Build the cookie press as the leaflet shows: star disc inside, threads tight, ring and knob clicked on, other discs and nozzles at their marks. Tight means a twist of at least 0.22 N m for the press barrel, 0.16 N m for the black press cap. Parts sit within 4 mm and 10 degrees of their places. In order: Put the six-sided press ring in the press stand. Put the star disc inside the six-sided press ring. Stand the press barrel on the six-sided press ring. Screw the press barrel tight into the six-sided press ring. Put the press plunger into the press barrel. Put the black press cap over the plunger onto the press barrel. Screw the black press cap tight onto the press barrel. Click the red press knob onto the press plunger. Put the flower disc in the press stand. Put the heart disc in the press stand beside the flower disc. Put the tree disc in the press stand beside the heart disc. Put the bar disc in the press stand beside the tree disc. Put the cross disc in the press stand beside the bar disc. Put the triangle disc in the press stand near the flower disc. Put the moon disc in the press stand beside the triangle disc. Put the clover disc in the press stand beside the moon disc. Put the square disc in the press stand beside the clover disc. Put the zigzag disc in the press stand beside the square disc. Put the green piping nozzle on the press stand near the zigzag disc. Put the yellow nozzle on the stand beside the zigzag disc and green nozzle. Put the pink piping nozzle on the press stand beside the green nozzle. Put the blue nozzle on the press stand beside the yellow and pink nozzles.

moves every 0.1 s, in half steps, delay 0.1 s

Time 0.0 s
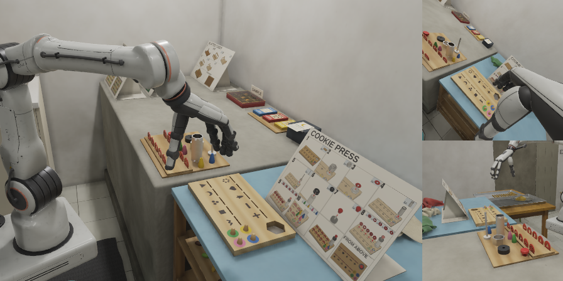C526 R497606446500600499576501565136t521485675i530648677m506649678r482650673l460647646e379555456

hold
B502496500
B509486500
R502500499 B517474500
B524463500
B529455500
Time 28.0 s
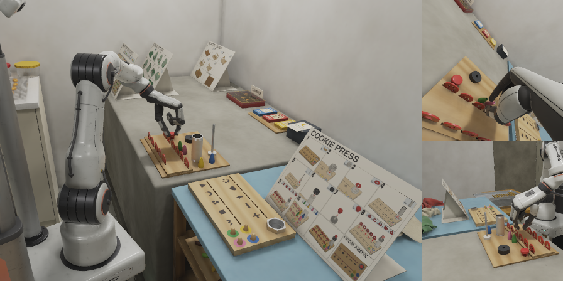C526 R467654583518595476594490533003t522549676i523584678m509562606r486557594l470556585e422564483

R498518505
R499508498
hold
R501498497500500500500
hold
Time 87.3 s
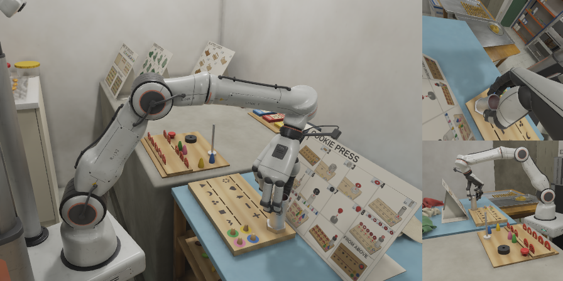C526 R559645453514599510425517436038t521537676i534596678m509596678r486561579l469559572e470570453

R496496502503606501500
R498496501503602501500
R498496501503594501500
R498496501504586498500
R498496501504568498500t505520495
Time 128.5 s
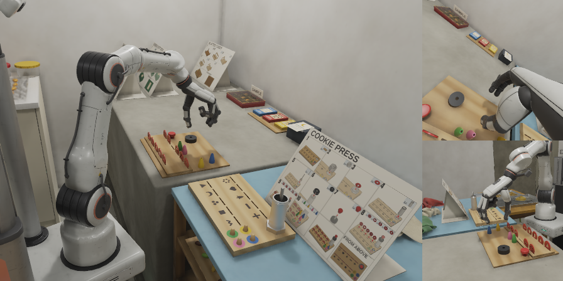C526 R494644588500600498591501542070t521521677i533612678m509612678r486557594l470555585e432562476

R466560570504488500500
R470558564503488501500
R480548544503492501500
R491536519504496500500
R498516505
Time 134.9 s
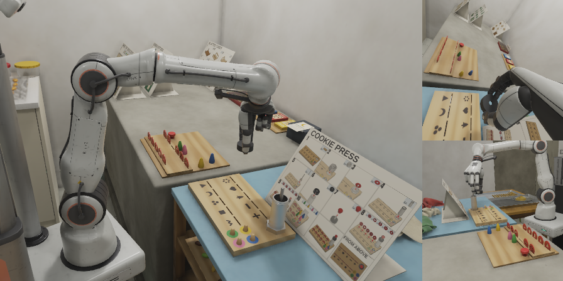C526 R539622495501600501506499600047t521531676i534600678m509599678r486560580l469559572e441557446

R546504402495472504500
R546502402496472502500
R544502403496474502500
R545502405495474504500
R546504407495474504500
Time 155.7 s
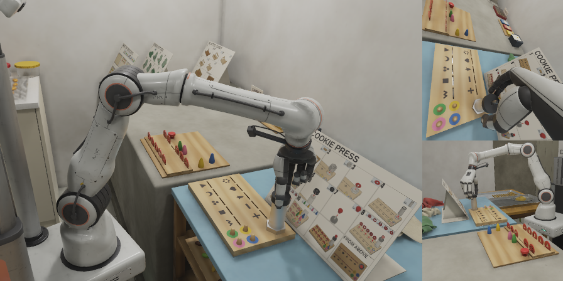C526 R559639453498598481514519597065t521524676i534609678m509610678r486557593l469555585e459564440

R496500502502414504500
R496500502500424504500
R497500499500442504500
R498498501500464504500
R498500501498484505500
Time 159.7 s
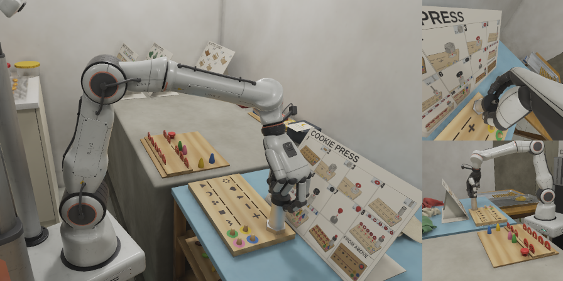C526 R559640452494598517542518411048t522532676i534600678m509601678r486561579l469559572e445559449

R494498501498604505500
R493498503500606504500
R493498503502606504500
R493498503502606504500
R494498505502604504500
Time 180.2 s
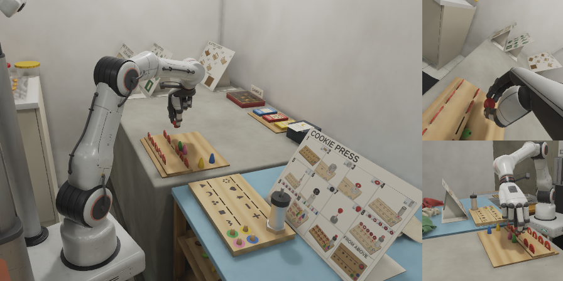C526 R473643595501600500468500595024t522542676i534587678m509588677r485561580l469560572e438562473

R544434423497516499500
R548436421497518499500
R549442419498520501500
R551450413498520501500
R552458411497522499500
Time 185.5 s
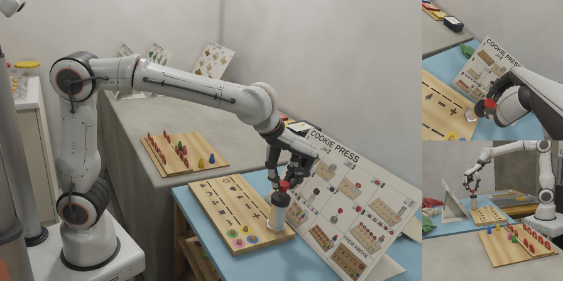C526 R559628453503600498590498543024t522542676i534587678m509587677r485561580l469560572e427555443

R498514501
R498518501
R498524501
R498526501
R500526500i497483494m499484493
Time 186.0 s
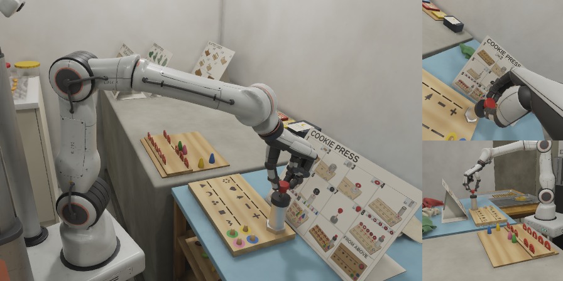C526 R559628453503600499590498543024t521542676i534587678m509587677r485561580l469560572e427555443

R500528500
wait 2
R500514500
R500500500
R500482500
R498466501
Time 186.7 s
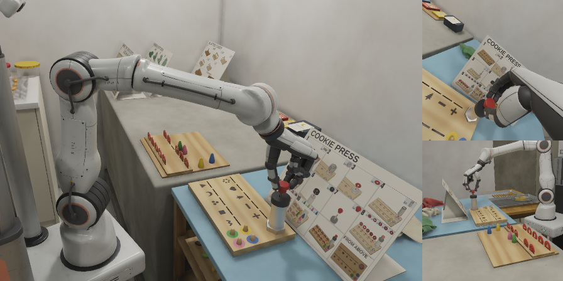C526 R559627453502600499590499543024t521542676i534587678m509587677r485561580l469560572e427555443

R500458500
R498468501
R500482500
hold
hold
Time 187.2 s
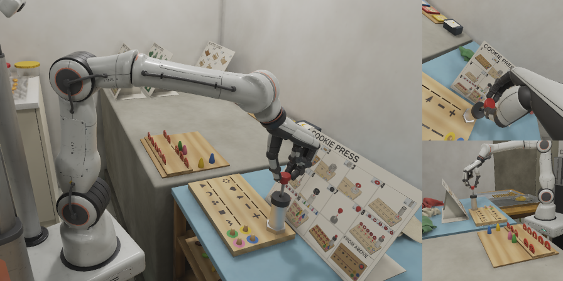C526 R559620453502600498590499543024t521542676i534587678m509587677r485561580l469560572e427555443

hold
R497514499
R498528501
R500534500
R500530500
R497516499
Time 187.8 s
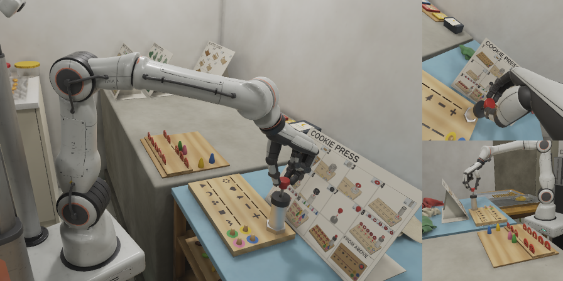C526 R559626453502600498590499543024t521542676i534587678m509587677r485561580l469560572e427555443

R497504499
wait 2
R500500500t503526492i498487496m499487495
Rt501509498i499495499m500496499
Rt500499500i500501500m500501500
R498500501t500499500i500501500
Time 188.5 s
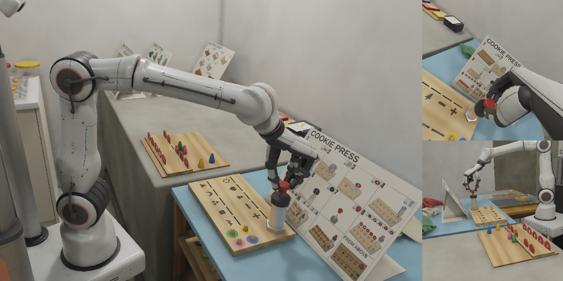C526 R559628453502600498590498543026t521541676i534588678m509588678r485561580l469560572e427555443

Rt500499500i500502500m500502500
Rt500498500i500502500m500502500
Rt500495500i499506500m500507500r500499502l500499502
R498498501t500488500i499512500m500513500r500500505l500500504
R498488501t500491500i500511500r500498505l500498505
R500480500t500495500r501496506l501497508
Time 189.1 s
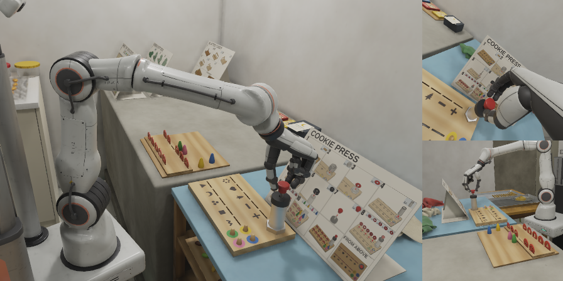C526 R559628453503600498590498543046t521532676i533599678m509600678r485560583l468559575e427555443

R500472500r500497506
R499468498r500498505l501500504
R497478499l501500502
Rr500500503l501500502
R500500500r500500503
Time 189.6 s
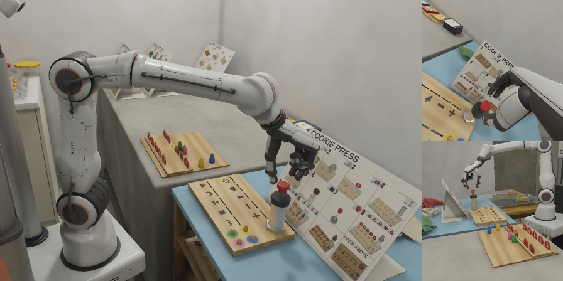C526 R559622453503600498590498543053t521529676i534603678m509603678r486556591l469556583e426555443

Rl501499501
Rr500501502
Rt500496501i499507501m499494497r500501501
Rt500482503i496522503m498476481
Rt500469502i494534501m499462456
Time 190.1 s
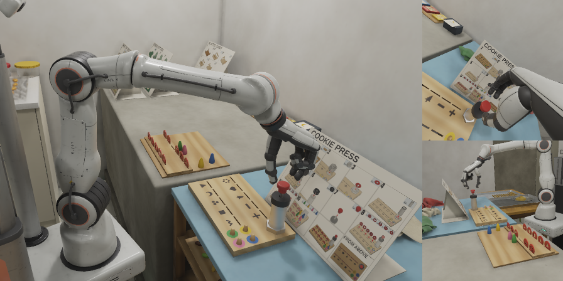C526 R559622453503600498590498543059t521523678i532612680m508593672r486557594l470555584e427555443

Rt501467499i493534497m500467444
Rt500473496i491523495m502484455
Rm501496477
Rm501499491
Rm500501494
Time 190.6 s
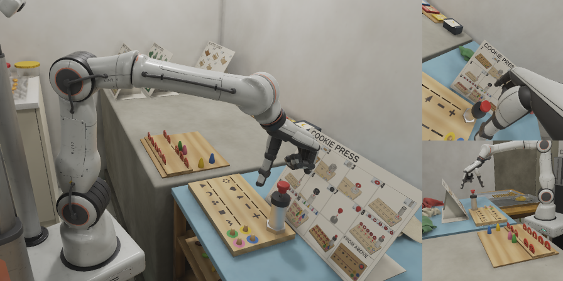C526 R559622453503600498590498543098t521485675i521649676m509560610r486557594l470555584e427555443

R498496501t500506502i500497501
R494486507t500511501i500492502
R490476516t500516501i500489502
R474478536497502499500i500489501
R460490558497502497500t500510500i500489500
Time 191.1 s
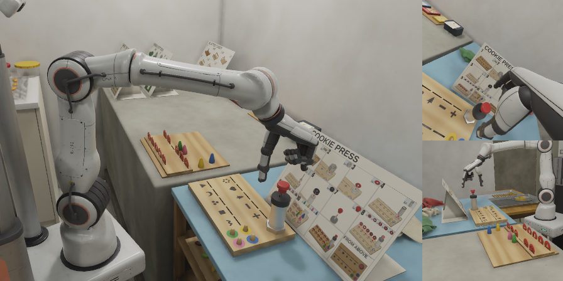C526 R557618457503600498590498543077t521500677i521637678m509562606r486557594l470555584e423555443

R450496573496502495500t500511500i500490500
R447498577497502497500t500514500i500490500
R446498579497502497500t500512500i500489500
R448500579497500497500t500510500i500490500
R446498579497500497500t500509500i500490500
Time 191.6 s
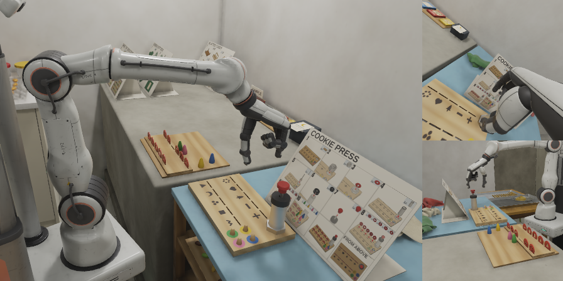C526 R543618477507600493591497541051t521518677i521619678m509562606r486557594l470555584e409556441

R446498579497502499500t500509500i500489500
R446498579497502499500t500509500i500488500
R448500579497500499500t500509500i500488500
R448500579497500499500t500509500i500487500
R448500579497500499500t500510500i500487500
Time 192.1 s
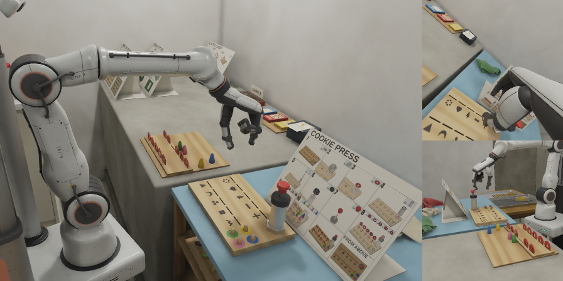C526 R529617499510599489592496540028t521532677i522601679m509561606r486557594l470555584e405557434

R448500579497502499500t500510500i500486500
R448500579497502499500t500511500i500493500
R448500579497500499500t500505500i500496499
R448500579497500499500t501503499i501493498m500500499r500500499
R448500579497500499500t500501500i500497500m500501500r499500500
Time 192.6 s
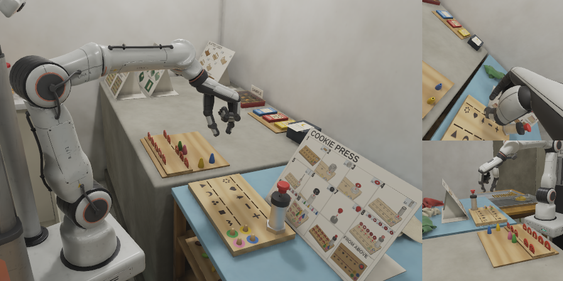C526 R514617521513598485592494538009t521544677i522587678m509562606r486557594l470555584e412556433

R447500577497502499500t500501500i499500500r499500500
R447500577497502499500t500505499i500498499m500500498r500500498l500500499
R450500578496500500500t500501500i499500500m500499500r501500500l500500501
R450502578496500500500t500503499i500497499m500499499r500500499l500500499
R450502578497500499500t501505499i501495499m500500496r500501497l500501497
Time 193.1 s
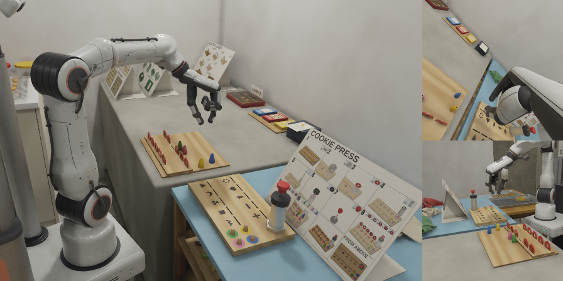C526 R500617542515597481593493537005t522547676i522584677m509562605r486557593l470555584e420555442

R447502577497502499500t500499500i500501500m500500501r500500501l501500500
R447504577497502497500t500502500i500499500m500501500r500501500l501500500
R451510575497500497500t499497501i499505501m500500503r500500503l500500502
R451516575497500499500i499503501r500500501l500500501
R452524572497500499500
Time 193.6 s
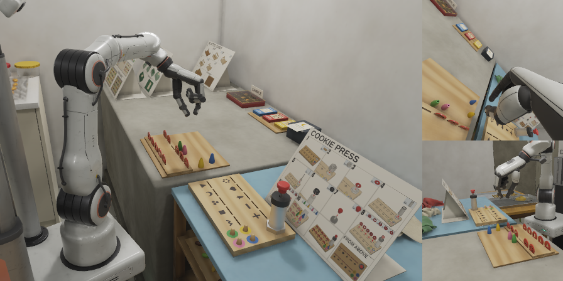C526 R486619564518596477593491536004t521548676i522585677m509562605r486557594l469556584e424556460

R452530572497502499500
R454538569497502499500
R454544567
R457550561498500501500
R461552559497500499500
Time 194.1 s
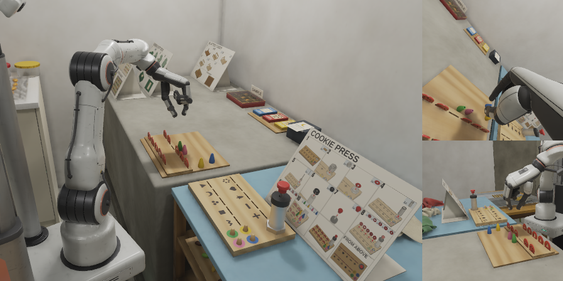C526 R473630583519595474593490535006t521547676i522586678m509562606r486557594l470555584e423563480

R460556562
R457556561500500500500
R458556558499502498500
R460554558
R463552554500500500500
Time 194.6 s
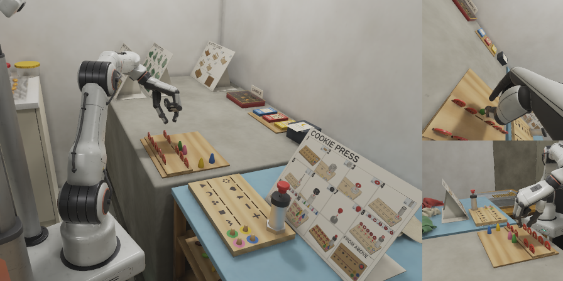C526 R461646600521594471594490534006t521547676i522586678m509562606r486557594l470555584e420574499

R469546547500500500500
R480536529
R491528513
R496514502
R499502498
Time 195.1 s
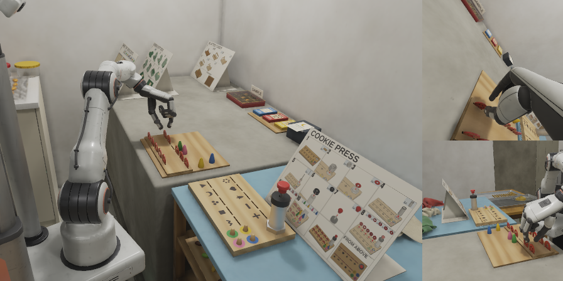C526 R456656607521593471594490534006t521547676i522586678m509562606r486557594l470555584e418582507

hold
hold
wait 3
R500496496
hold
hold
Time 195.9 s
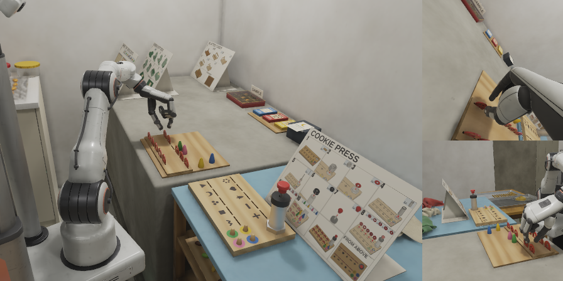C526 R456656607521593471593490534006t521547676i522586678m509562606r486557594l470555584e418581507

hold
R500516496t500503500i500498500
R500532496499500498500t500505500i500496500
R501530497i501495500
R499518498t500504500i501495500
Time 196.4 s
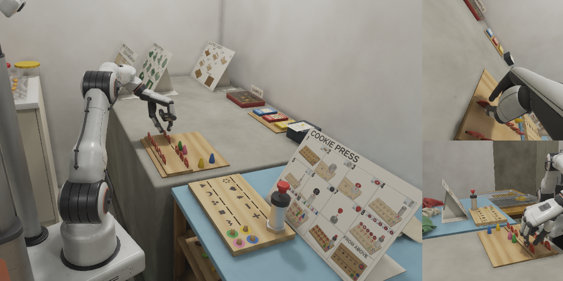C526 R456661607522593471593489534000t521551676i522582678m509562606r486557594l470555584e418582508

Rt500504500i501495500
Rt500504500i500495500
R501498497t500504500i500495500
Rt500504500i500496500
R501498497t500502499i500497499
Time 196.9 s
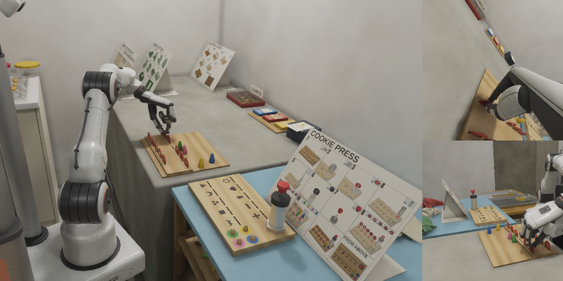C526 R457662607522593471593489534000t521555677i523577679m509562606r486557594l470555584e418582508

R499494498t501505498i501494497m500500497r500500498l501500498
R499484498t501509497i502490496m500499495r500500496l501501496
R499472498t501509497r500500496
R501464497t501509497m500500495r500500496l501501496
R501464497m500500495r500500496l501501497
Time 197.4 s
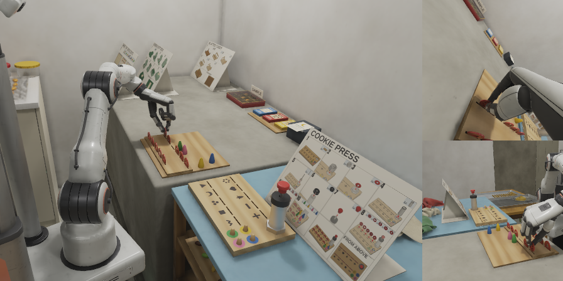C526 R457657607522593471593489534000t522556676i524576678m509561600r486557589l470557580e418582507

R500478496r500500496l501501497
R499492498m500500496r500501496l500501497
R499498498m500500496r500501496l500500497
Rm500500496r499501496l500501497
Rm500501496r499501496l500501497
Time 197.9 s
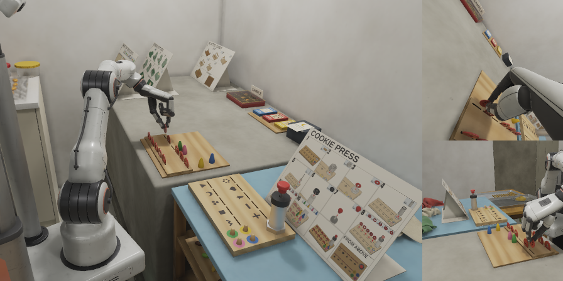C526 R457654607522593471593489534000t522556676i524576678m509561593r486558583l470558575e418581507

hold
R500496496m500502498r500502498l500501498
R507482490
R513464481
R530454460m500501499r499502499
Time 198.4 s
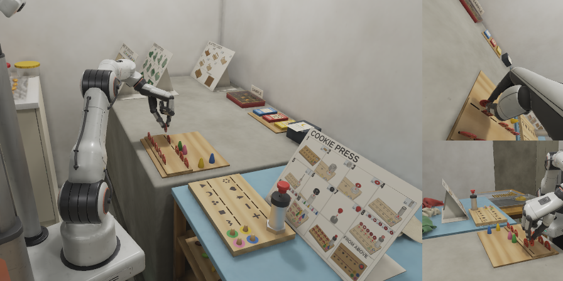C526 R458651605522593471593489534000t522556676i524576678m509564590r486560580l469559572e419579505

R547454439
R561468426
R564484418
R567496415
R567496415
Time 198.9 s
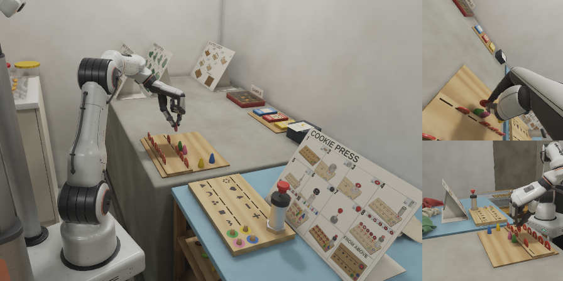C526 R474644586521593471593489534000t522556676i524576678m509565589r485561579l469560572e424566486

R567498415
R568498417
R568498417
R567496415
R565496416
